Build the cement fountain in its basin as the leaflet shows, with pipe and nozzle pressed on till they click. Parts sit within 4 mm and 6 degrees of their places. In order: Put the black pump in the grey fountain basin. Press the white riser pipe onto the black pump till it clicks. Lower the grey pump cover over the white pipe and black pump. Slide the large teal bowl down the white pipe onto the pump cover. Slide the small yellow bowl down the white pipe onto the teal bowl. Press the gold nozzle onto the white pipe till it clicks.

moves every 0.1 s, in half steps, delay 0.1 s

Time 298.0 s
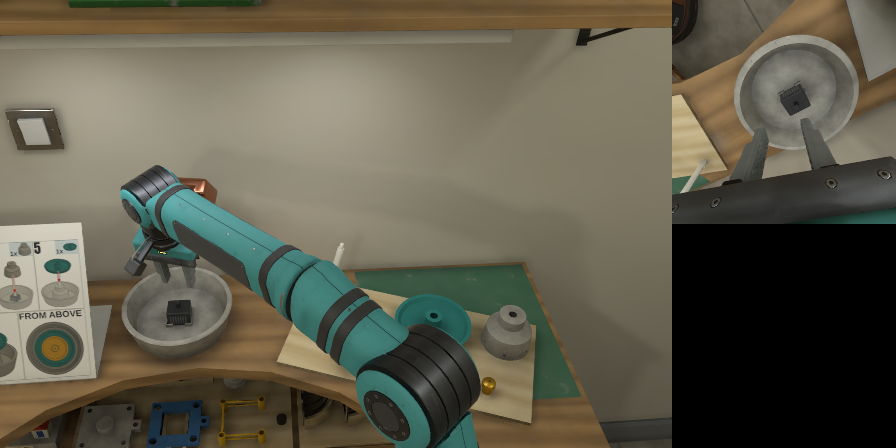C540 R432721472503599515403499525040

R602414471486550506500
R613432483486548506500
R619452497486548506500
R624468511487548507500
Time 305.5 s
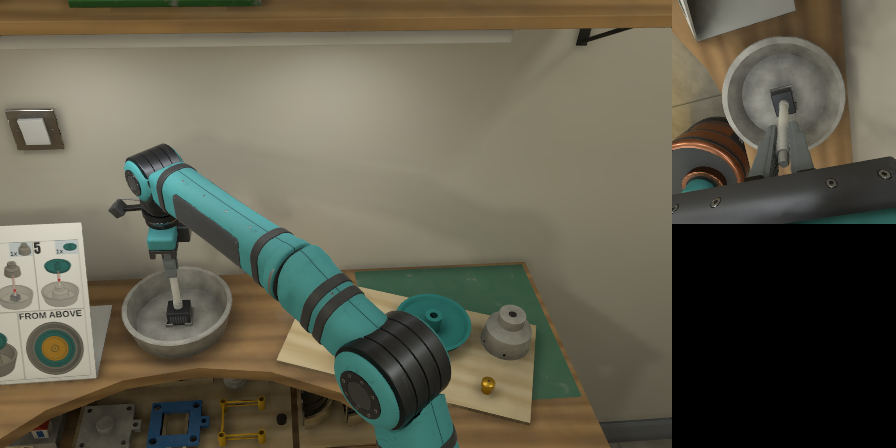C540 R427722479499600501492499600012

R500540500
R500540500
R500538500
R500528500
R500520500
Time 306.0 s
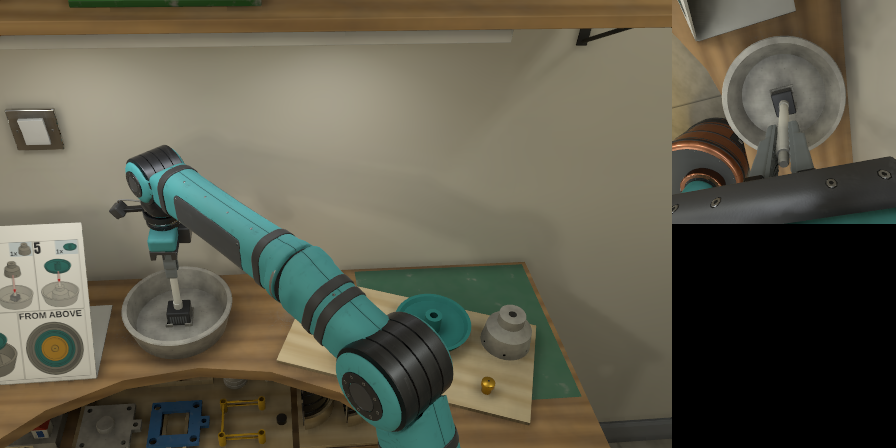C540 R427723478498600501492499600012

R500518500
hold
hold
hold
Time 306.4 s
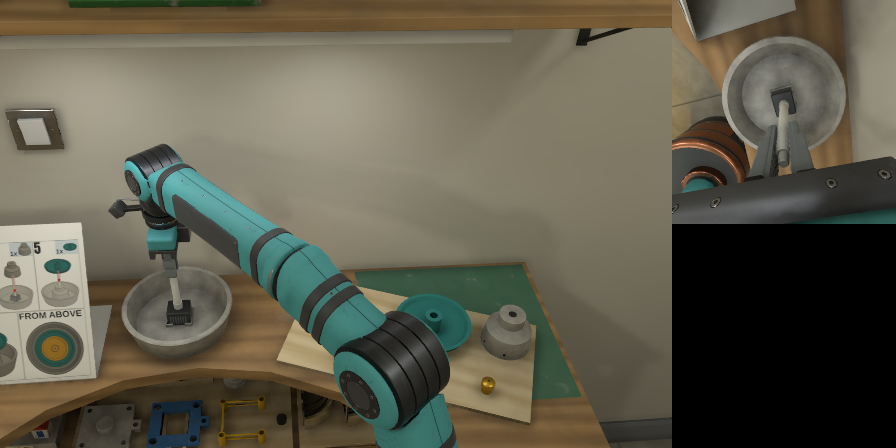C540 R426723479499600500492500600012

R501508499
R503500497
R503498497
R503498497503500500524
hold
R501496496
R501494496500500500500
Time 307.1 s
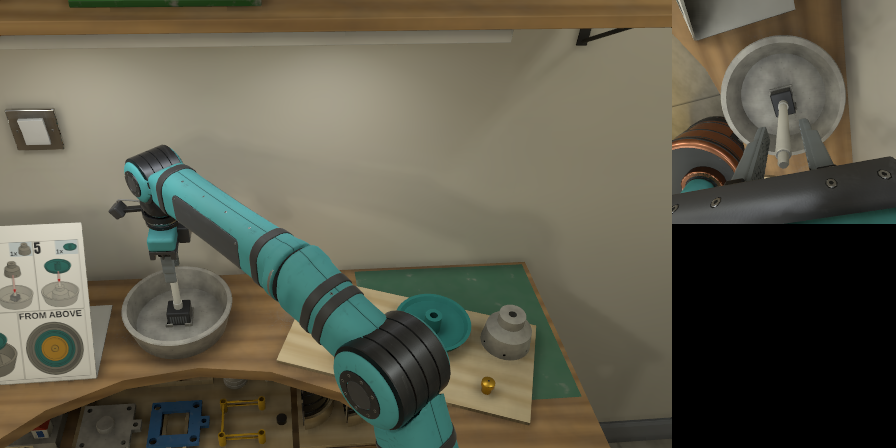C540 R427723479499600501492499600036

hold
hold
hold
hold
R501468499
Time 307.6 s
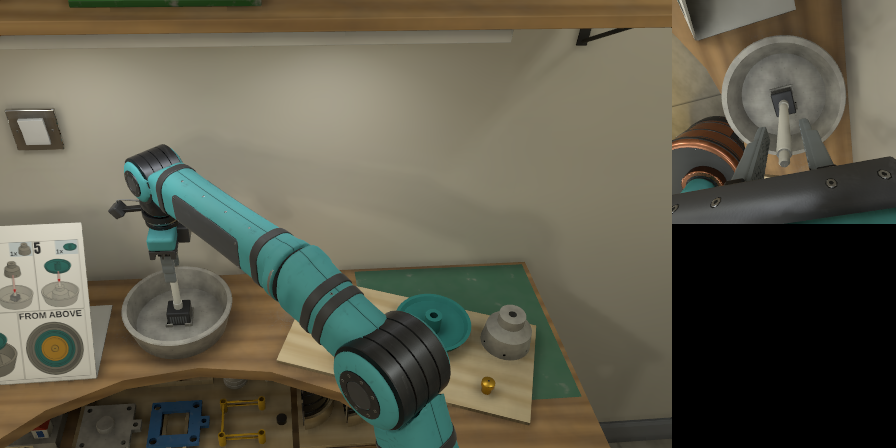C540 R427723479499600501492499600036

R503440497500500500540
R514410497500500503540
R533400496500500506537
R571422494500500508500
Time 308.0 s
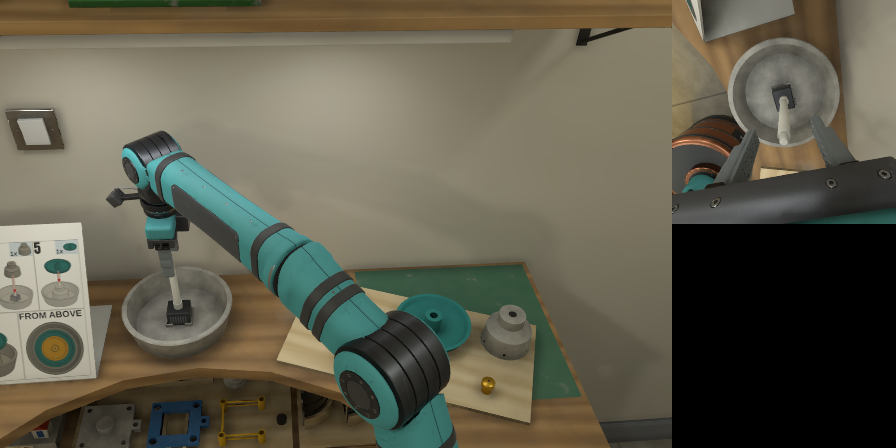C540 R427714479499600500492499600073

R607454491500500511500
R633484491499500513500
R644502491499500513500
R647510491499500513500
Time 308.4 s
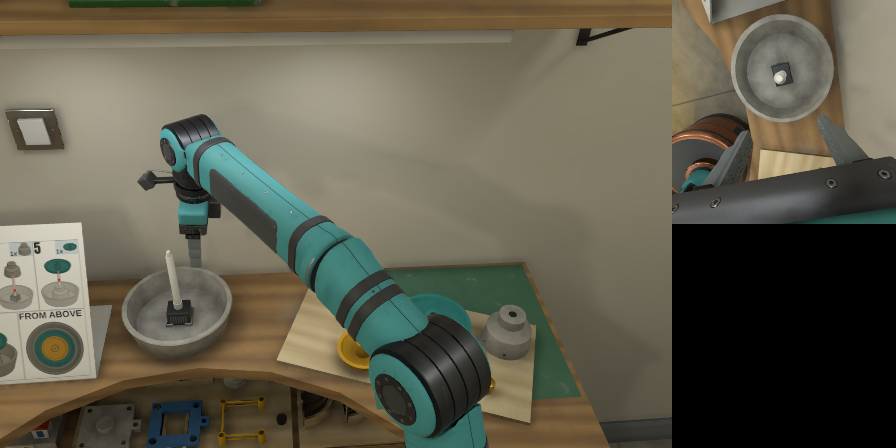C540 R444707477493600500492499600078

R647512491499500513500
R648510490500500514500
R647510491500500514500
R647512491499500513500
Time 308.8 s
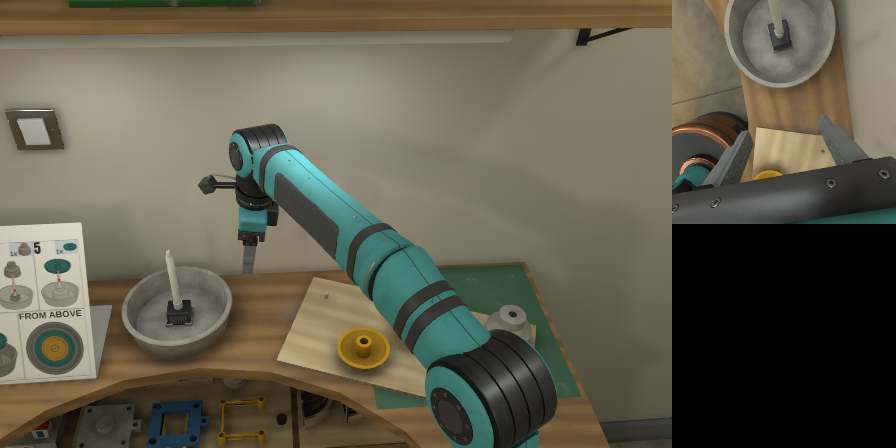C540 R467709476485599499492499600078

R647512491499500513500
R646512490499500513500
R647510488499500513500
R648510490500500511500
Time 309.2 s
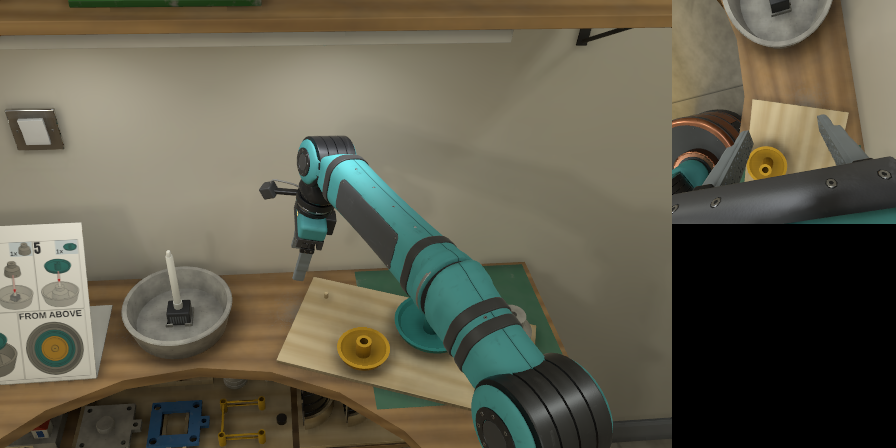C540 R490711475477597498492500600078

R647512491500500511500
R647512491500500511500
R647512491499500513500
R647512491499500513500
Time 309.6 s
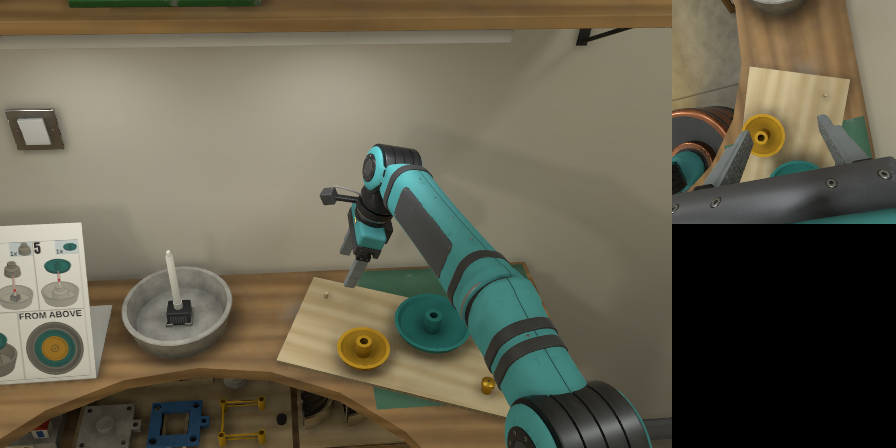C540 R514714473470595498492499600078

R647512491499500513500
R647510491499500513500
R648512490499500513500
R648510490499500513500
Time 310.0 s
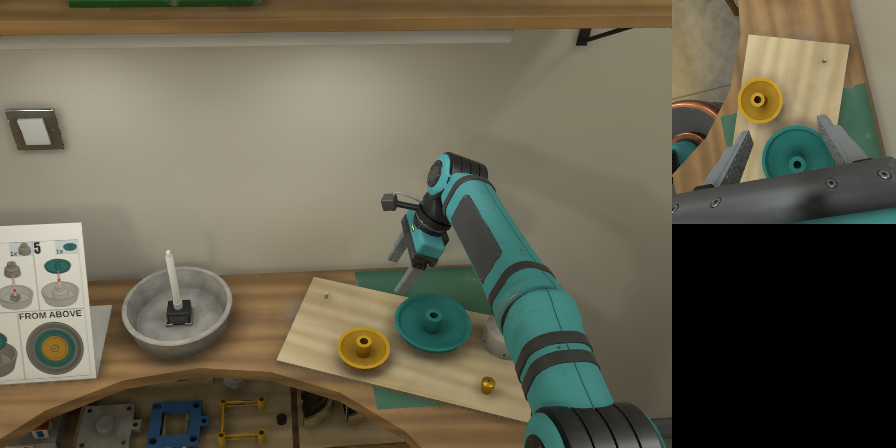C540 R537716472462593497492500600078

R648512490500500511500
R647510491499500510500
R647512491497500511500
R647512491497500511500
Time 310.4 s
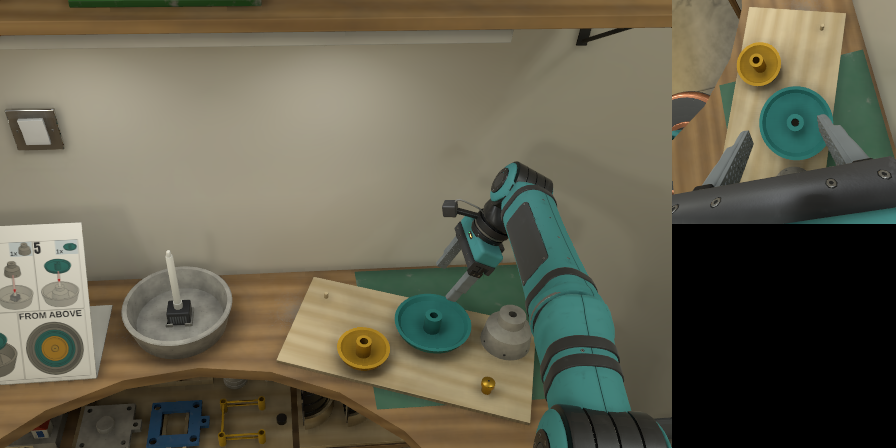C540 R561718470456590497492499600078

R646516493499500513500
R639528491499500513500
R627544491499500513500
R593554494499500510500
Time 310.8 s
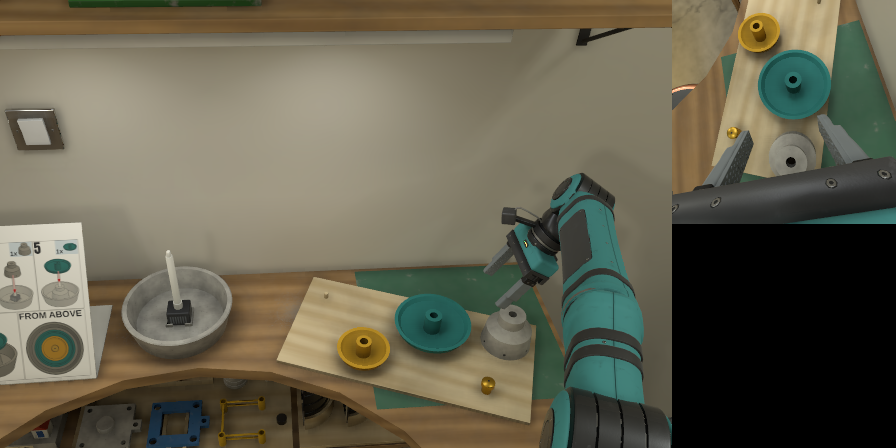C540 R584721469449586496492499600078

R558552496499500507500
R525538497
hold
hold
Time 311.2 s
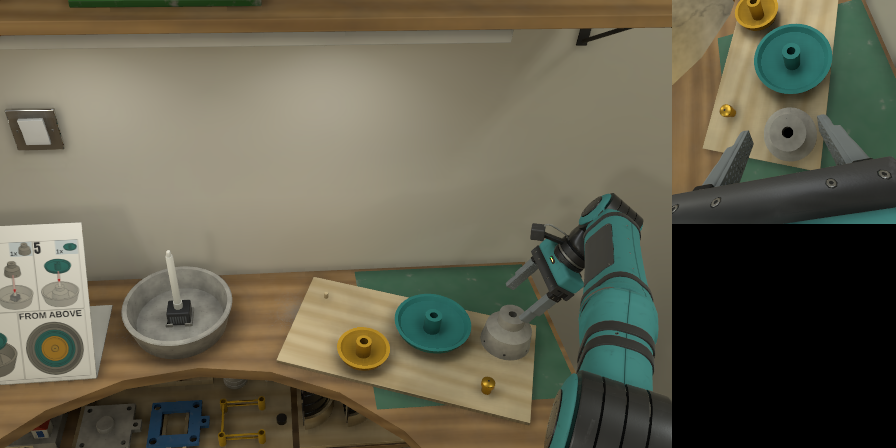C540 R593729468445583496492500600078

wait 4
R497498500
hold
hold
hold
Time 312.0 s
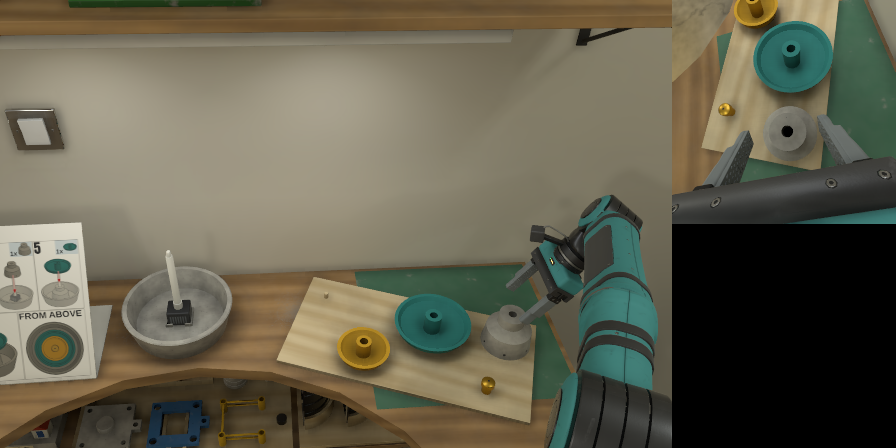C540 R593730468445584496492500600078

hold
R499510499
R496524499
R496542499
R496552499
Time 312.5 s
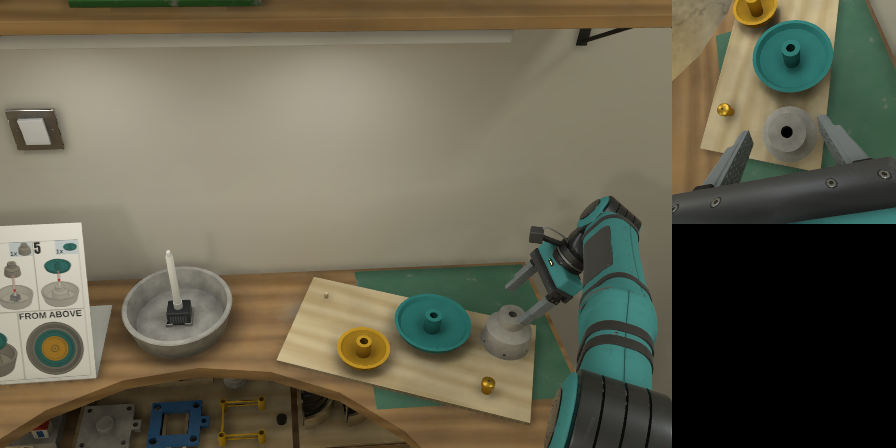C540 R593731468445584496492500600078

R499548499
R499538499
R499522499
hold
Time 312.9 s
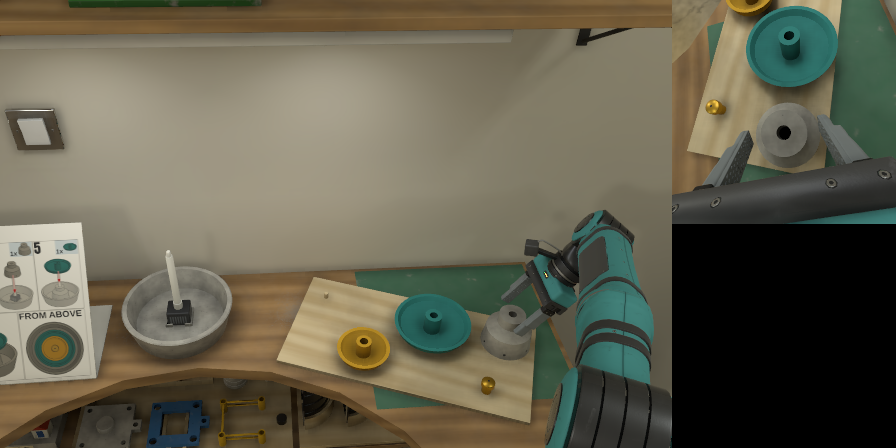C540 R593739468445584496492500600078

hold
R501500499500500500460
R501498499500500500460
R500498500500500500460
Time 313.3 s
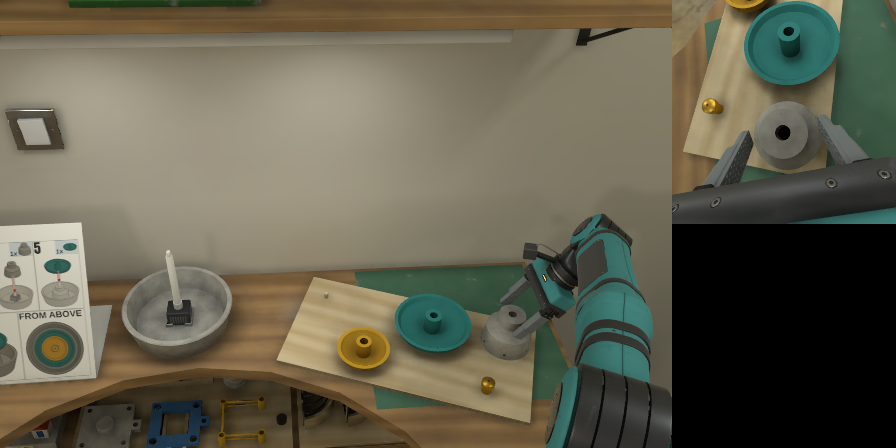C540 R593741468445584496492500600069

R499498499500500500460
R499498499500500500490
R499498499500500500490
R499498499500500500490
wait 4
R499470499
R499438499
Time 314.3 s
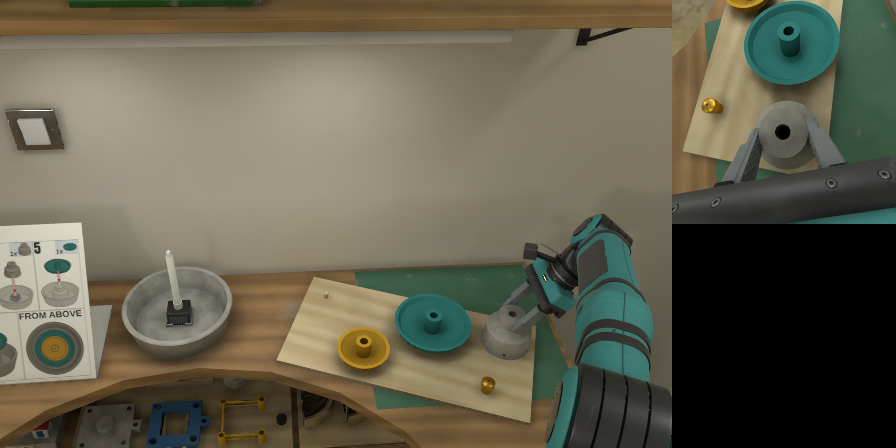C540 R593741468445584496492500600051

R492396497
R484366499
R472354500
R458350500
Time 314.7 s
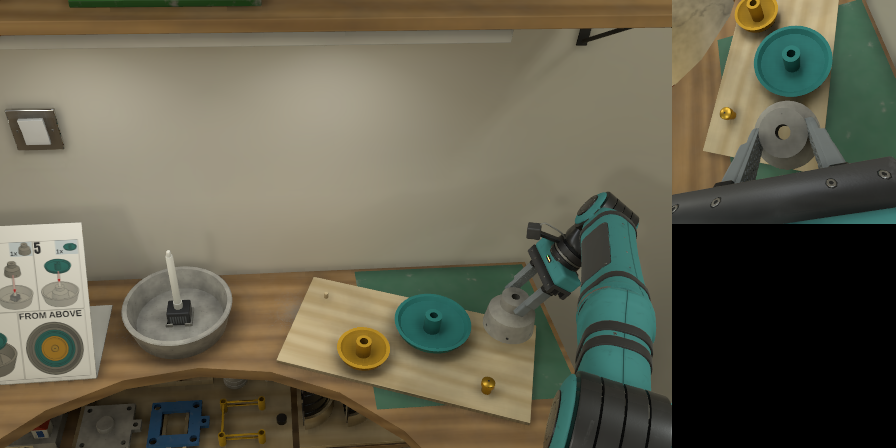C540 R591726468446584496492500600051

R441358500
R426364500
R411376502
R395388503
